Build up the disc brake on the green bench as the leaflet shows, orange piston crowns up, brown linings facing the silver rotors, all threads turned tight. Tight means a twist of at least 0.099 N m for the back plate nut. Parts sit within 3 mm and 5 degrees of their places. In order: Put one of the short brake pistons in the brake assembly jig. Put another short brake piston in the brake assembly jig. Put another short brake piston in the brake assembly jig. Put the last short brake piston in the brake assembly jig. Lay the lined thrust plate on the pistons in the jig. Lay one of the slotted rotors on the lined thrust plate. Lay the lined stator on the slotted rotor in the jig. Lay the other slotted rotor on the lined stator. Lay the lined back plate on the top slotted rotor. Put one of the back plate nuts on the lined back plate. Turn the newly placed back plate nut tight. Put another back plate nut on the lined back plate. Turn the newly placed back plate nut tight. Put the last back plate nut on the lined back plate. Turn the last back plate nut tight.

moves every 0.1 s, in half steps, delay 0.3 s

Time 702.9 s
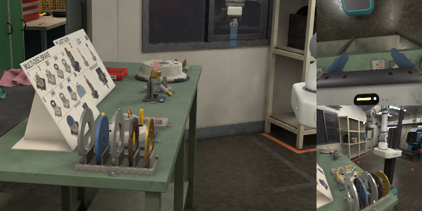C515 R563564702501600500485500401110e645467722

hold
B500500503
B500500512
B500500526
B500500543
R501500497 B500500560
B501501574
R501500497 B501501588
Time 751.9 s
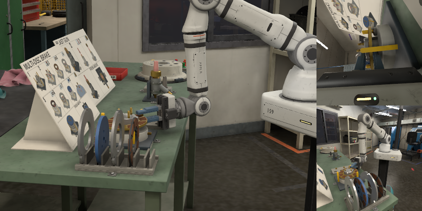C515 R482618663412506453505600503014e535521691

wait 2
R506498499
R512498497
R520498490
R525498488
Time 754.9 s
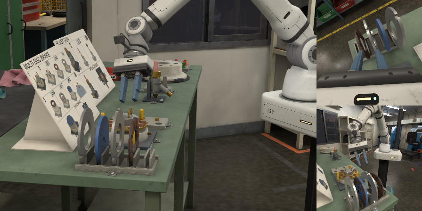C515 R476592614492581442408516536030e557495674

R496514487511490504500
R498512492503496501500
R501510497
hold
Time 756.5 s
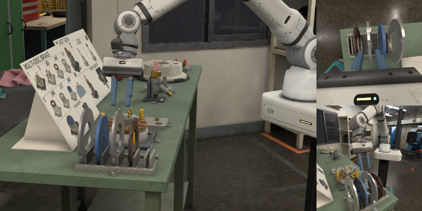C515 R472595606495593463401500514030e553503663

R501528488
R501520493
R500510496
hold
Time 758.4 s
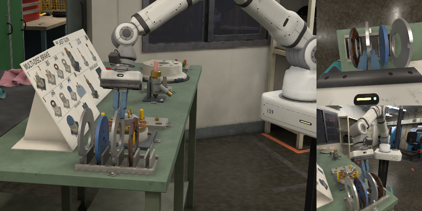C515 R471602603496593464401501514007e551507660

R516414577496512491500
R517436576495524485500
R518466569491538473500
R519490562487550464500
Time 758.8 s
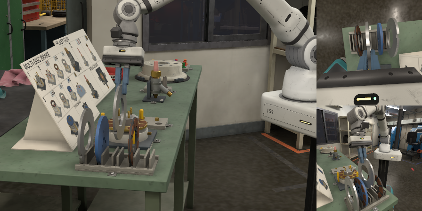C515 R472584612496593464401502515007e556498666

R520512555479562457500
R520526550472570456500
R521532548464574458500
R519530548458574460500
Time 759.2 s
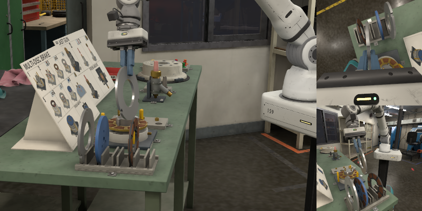C515 R476577626503591459409520537007e559493675

R517528548454574465500
R515528548450572471500
R512528547446572477500
R509528551444572485500
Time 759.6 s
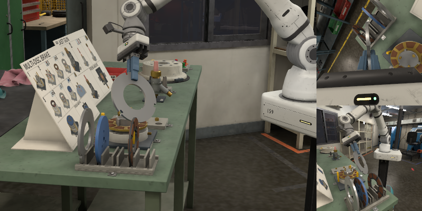C515 R480583635501577436448555566007e559491684

R508526552443572492500
R507526555442572500500
R506526557442570509500
R504528558447568515500
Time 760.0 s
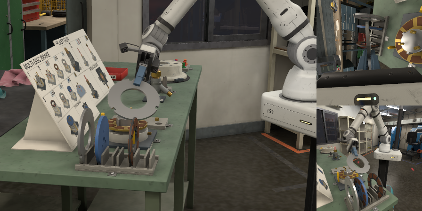C515 R481589644472550418493584554007e560490693

R506530553458558518500
R507534541469546518500
R505538524478528515500
R501538511487514511500
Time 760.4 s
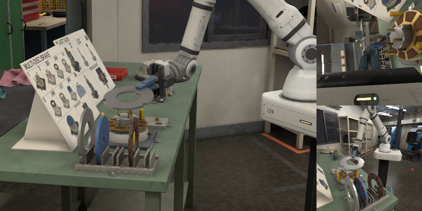C515 R482595657429517431508598516007e553497696

R501530502
R502518499
R502506499
R500500500
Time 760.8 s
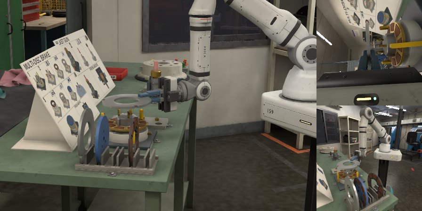C515 R483604663414502449502600500007e542510693

hold
hold
hold
hold
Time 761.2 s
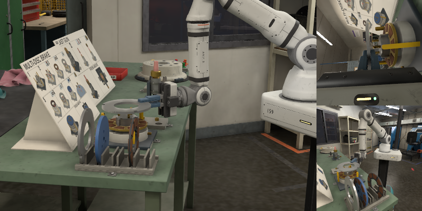C515 R483607663414501449501600500007e539513693

R502494499
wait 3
R501494502497502504500
R501496502497504504500
R501496502498506505500
R501498502498508505500
R501502502498508505500
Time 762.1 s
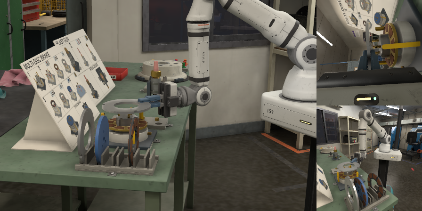C515 R483607663413501450501600500007e540513693

R500506500
R500508500498502501500
R501506502
R503506501498500501500
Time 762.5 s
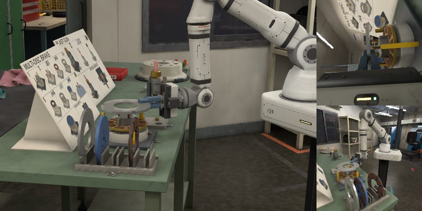C515 R483608663411500455500600501007e539514691

R502508499
R500508500
R500508500499500503500
R501508502
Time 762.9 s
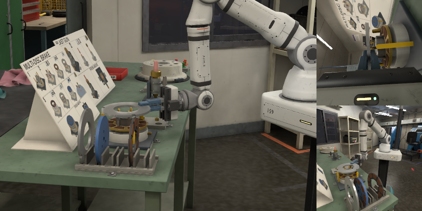C515 R483610663411502455502600501007e538516690

R501508502
R501508502499500503500
R500508500500500500500
R500508500
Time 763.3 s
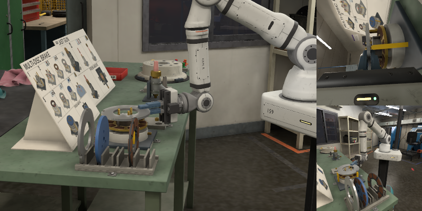C515 R483613664411503455502600501007e537518690

R500506500
R500504500499502503500
hold
hold
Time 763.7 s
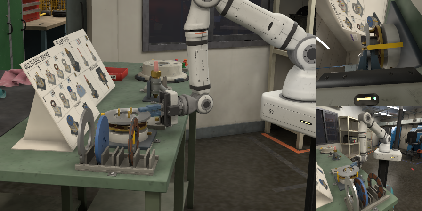C515 R483615664411504454503600502007e536519691

hold
R498498501500502500510
R498498501500502500506
hold
hold
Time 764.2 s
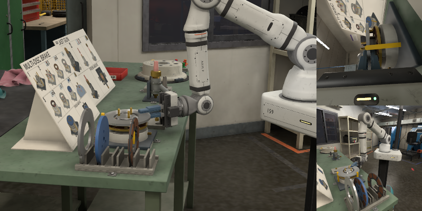C515 R483616664411505455504600502007e536520691

hold
hold
hold
hold
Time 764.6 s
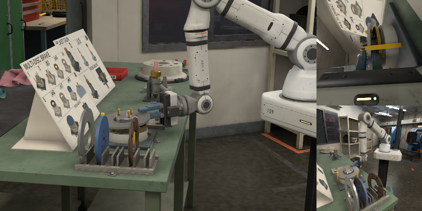C515 R483616664411505455504600503013e536519690

R505498502
R511498504
R520498508
R524498513
R524504513
R519510511
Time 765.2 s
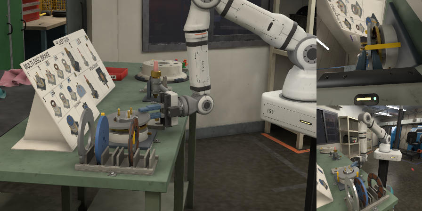C515 R484616664411505455504600503013e536520690

R517514507
R517512507
R521506510
R521494510
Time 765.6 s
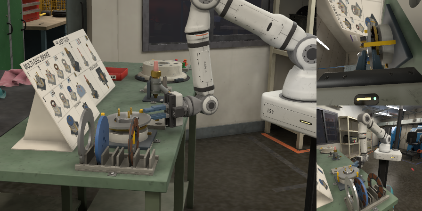C515 R488617666411505455504600503013e535521692

R514476502504496503500
R505462488511488504517
R498454465524476508500
R494454443538462515500
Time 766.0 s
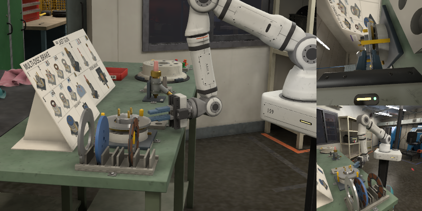C515 R491618668411504455504600502013e534523694

R491460418554446523500
R491466404566434526500
R490468398571428527500
R491470400574426528500
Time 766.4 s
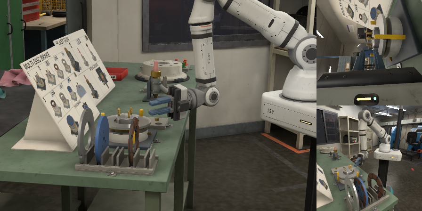C515 R492610661418507443496598518026e540512695

R490472402576426527500
R490474407576428527500
R490472411574428528500
R487474415571430527500
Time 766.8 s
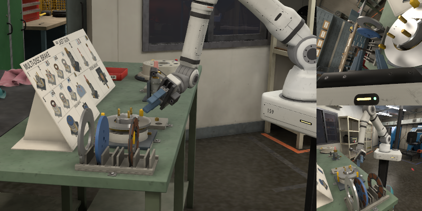C515 R490603641449529419462577551030e550499690

R484474421569432526500
R484474426567434527500
R485478434561442524500
R487486442553450521500
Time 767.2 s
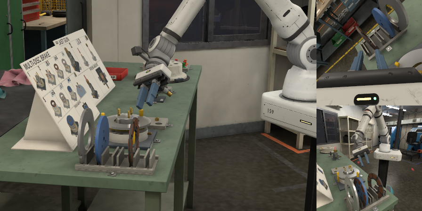C515 R487598623481564425423537551030e559491680

R490498458538464515500
R493508472522478509500
R497514486511490504500
R499512494
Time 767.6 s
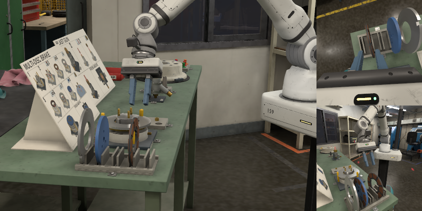C515 R484594608494588454403506523030e561494667

R501508497
hold
hold
hold
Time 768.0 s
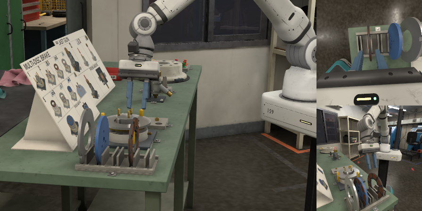C515 R483596604495593463401500513030e560497662

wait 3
R500500500
hold
hold
R500506500
R499512498
R499520494
R497526490
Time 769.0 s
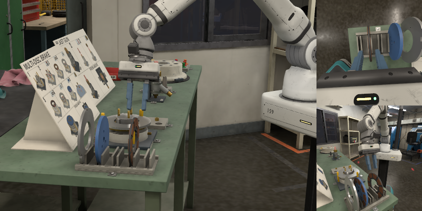C515 R483597604495593463401500513030e559497662

R498534487
R498536487
R499530489
R498518492
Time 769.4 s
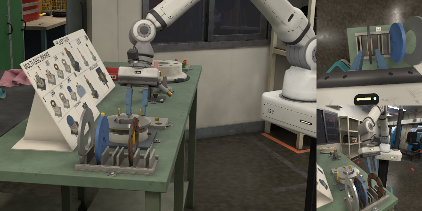C515 R483601603495593463401500513030e558499661

hold
R500502500
hold
R500500500500502500470
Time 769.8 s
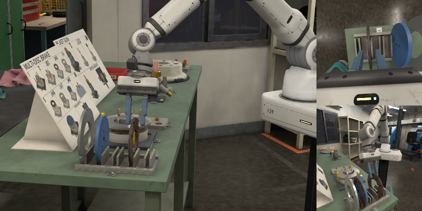C515 R482607601495593463401500513030e556502658

hold
hold
hold
hold
hold
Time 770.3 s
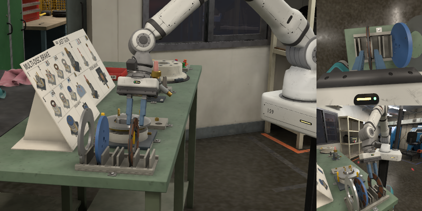C515 R482607601495593463401500514019e556502658

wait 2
R501484502
R502468504
R502440513
R504420527
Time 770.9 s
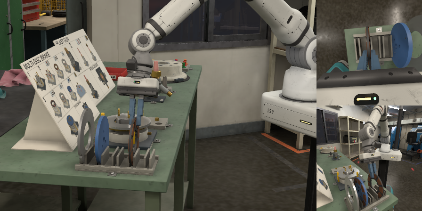C515 R482607601495593463401500514008e556502658

R507402550497500499500
R512402570498504496500
R511416577497512490500
R512438574497524484500
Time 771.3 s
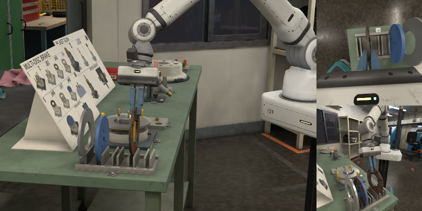C515 R483597603495593464401500514008e559498661

R509466569491538473500
R509488563485550465500
R509510558479562457500
R506522553471570454500
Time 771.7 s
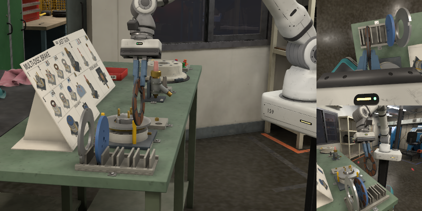C515 R485581617498593463403507522008e565489670

R506528548465574455500
R501526548458574460500
R500526549455574467500
R498524550451574473500
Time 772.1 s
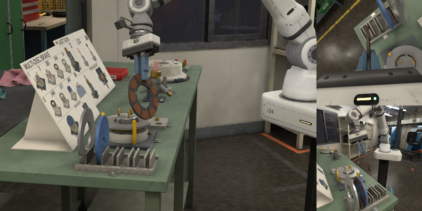C515 R486582629505586449426538555008e564488679

R496524551447572479500
R494522552444572485500
R491524554441572493500
R490524556442572500500
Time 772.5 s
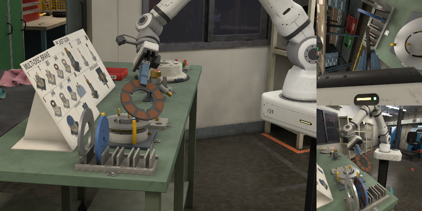C515 R486588638489565425473571565008e562488688

R489522559444572508500
R492522560447570515500
R493526555458560518500
R494532543469546518500
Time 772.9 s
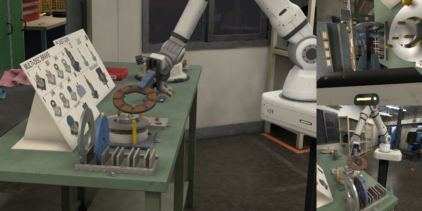C515 R484593649450534420505593536008e558491695

R497536526480528514500
R499538512489514510500
R499530503495506507500
R502522499
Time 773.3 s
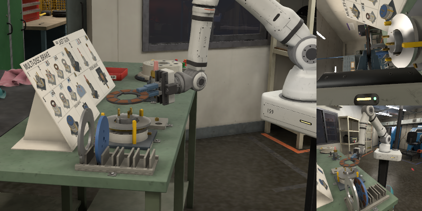C515 R482599661417506444504600504008e546503694

hold
R501500497
hold
hold
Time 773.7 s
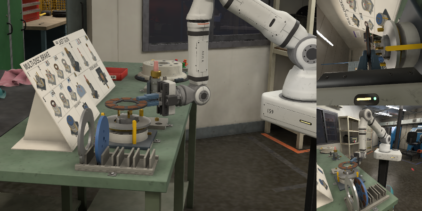C515 R482606663413500450500600500008e540513693

R502496499497500504500
hold
R501498502
R501500502
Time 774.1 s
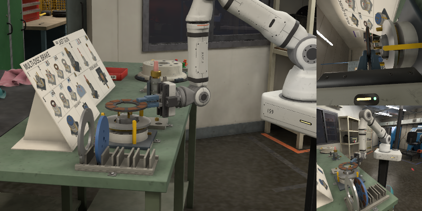C515 R482606663413500450500600500008e539513692

R501502502499502503500
R501506502
R501508502498502501500
R501510502
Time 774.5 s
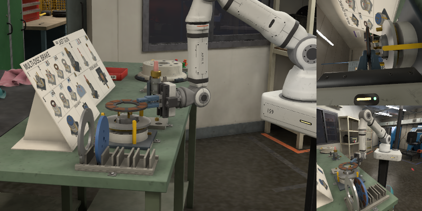C515 R482607663413500450500600499008e539514693

R500508500500500500500
R500510500502500499500
R500508500
R503508501500500500500
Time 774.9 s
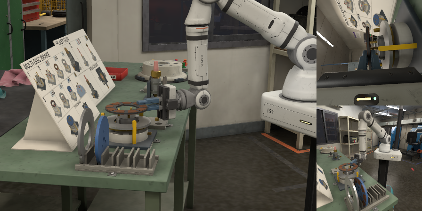C515 R482609663413500451500600499008e538516692

R502508499
R500510500499500498500
R500510500
R500508500500500500500
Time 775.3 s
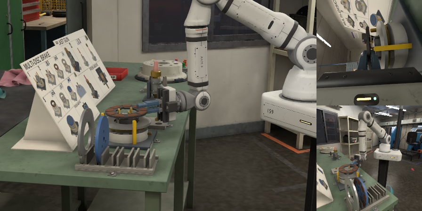C515 R482612663413503451502600501008e537517692

R503504501
hold
hold
hold
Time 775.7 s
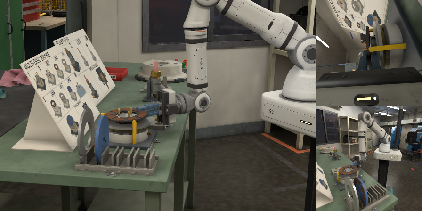C515 R482614663413505451504600502008e536518692

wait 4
R502496499500500500510
R502496499500500500506
hold
hold
hold
